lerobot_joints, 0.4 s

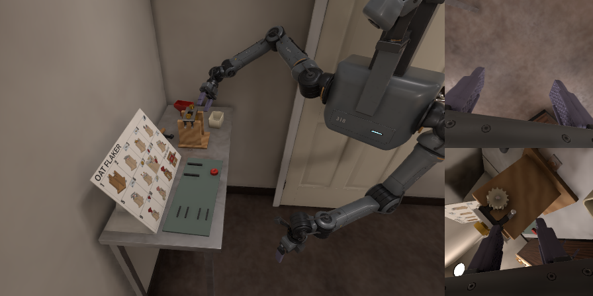R joints 55 128 -100 92 13 52 15, 254 -707 997, 81 28 -51, -58 22 -79, 48. L joints 14 -9 -24 76 -24 -90 122, 460 -10 655, 2 -4 -100, -95 30 -3, 94. Torso joints 352. Base. Camera 1025 130 1623, -58 -52 -63, -67 74 0
{"right_j1.pos": 55.3, "right_j2.pos": 127.8, "right_j3.pos": -99.5, "right_j4.pos": 92.3, "right_j5.pos": 12.5, "right_j6.pos": 52.1, "right_j7.pos": 14.9, "right_grip.pos": 51, "left_j1.pos": 14.3, "left_j2.pos": -8.6, "left_j3.pos": -24.5, "left_j4.pos": 75.8, "left_j5.pos": -23.6, "left_j6.pos": -90.3, "left_j7.pos": 121.8, "left_grip.pos": 100, "t1.pos": 352.4, "forward.pos": 0.0, "left.pos": 0.0, "turn_left.pos": 0.0}

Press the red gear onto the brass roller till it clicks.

{"right_j1.pos": 33.3, "right_j2.pos": 132.3, "right_j3.pos": -87.5, "right_j4.pos": 101.3, "right_j5.pos": 12.9, "right_j6.pos": 57.6, "right_j7.pos": -5.7, "right_grip.pos": 51, "left_j1.pos": 14.3, "left_j2.pos": -8.6, "left_j3.pos": -24.4, "left_j4.pos": 75.8, "left_j5.pos": -23.6, "left_j6.pos": -90.3, "left_j7.pos": 121.8, "left_grip.pos": 100, "t1.pos": 352.3, "forward.pos": 0.1, "left.pos": 0.0, "turn_left.pos": 0.0}
